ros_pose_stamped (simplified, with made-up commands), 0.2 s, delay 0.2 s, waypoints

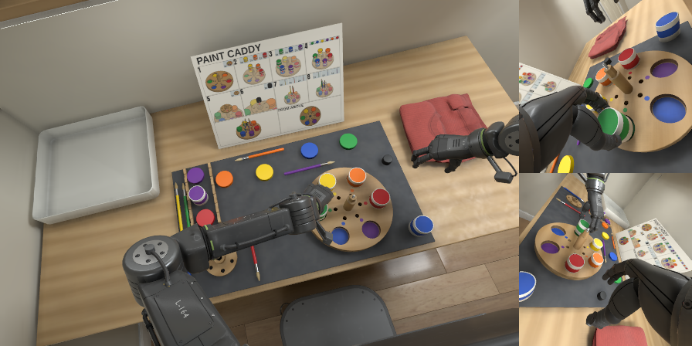R 429 -271 152, -1 0 -100, 50 86 0, 62, tips 13 2 105, 20 76 106, 5 77 106, -8 34 56, -18 33 50. L 416 17 80, 0 3 -100, -64 77 2, 41, tips 13 -11 104, 20 -64 105, 5 -65 105, -8 -35 47, -18 -35 43. Base. Camera 195 154 894, 40 0 -91, -22 -97 -9
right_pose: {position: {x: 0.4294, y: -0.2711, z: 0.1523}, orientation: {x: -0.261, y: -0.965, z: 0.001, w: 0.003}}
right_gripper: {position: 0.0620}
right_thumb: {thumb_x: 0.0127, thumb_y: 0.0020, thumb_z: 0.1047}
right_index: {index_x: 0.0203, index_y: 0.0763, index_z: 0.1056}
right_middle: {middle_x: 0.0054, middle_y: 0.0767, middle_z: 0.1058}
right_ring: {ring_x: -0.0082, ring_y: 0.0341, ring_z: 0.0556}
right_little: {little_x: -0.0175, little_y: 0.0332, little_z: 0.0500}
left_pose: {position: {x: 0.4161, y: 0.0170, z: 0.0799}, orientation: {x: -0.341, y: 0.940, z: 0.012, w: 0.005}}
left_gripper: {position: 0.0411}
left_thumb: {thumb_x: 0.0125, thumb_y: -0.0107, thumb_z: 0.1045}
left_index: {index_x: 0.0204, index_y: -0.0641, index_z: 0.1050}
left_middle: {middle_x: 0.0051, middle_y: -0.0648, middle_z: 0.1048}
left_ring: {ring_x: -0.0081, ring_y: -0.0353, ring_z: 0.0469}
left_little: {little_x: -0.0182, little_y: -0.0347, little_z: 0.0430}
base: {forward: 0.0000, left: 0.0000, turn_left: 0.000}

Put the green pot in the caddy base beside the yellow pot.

right_pose: {position: {x: 0.4296, y: -0.2701, z: 0.1519}, orientation: {x: -0.261, y: -0.965, z: 0.001, w: 0.000}}
right_gripper: {position: 0.0624}
right_thumb: {thumb_x: 0.0128, thumb_y: 0.0029, thumb_z: 0.1047}
right_index: {index_x: 0.0203, index_y: 0.0765, index_z: 0.1056}
right_middle: {middle_x: 0.0054, middle_y: 0.0769, middle_z: 0.1058}
right_ring: {ring_x: -0.0083, ring_y: 0.0341, ring_z: 0.0550}
right_little: {little_x: -0.0179, little_y: 0.0332, little_z: 0.0484}
left_pose: {position: {x: 0.4161, y: 0.0168, z: 0.0655}, orientation: {x: -0.340, y: 0.940, z: 0.015, w: 0.007}}
left_gripper: {position: 0.0267}
left_thumb: {thumb_x: 0.0137, thumb_y: -0.0297, thumb_z: 0.1014}
left_index: {index_x: 0.0190, index_y: -0.0536, index_z: 0.1031}
left_middle: {middle_x: 0.0051, middle_y: -0.0564, middle_z: 0.1028}
left_ring: {ring_x: -0.0082, ring_y: -0.0350, ring_z: 0.0470}
left_little: {little_x: -0.0176, little_y: -0.0334, little_z: 0.0443}
base: {forward: -0.0004, left: 0.0007, turn_left: 0.001}
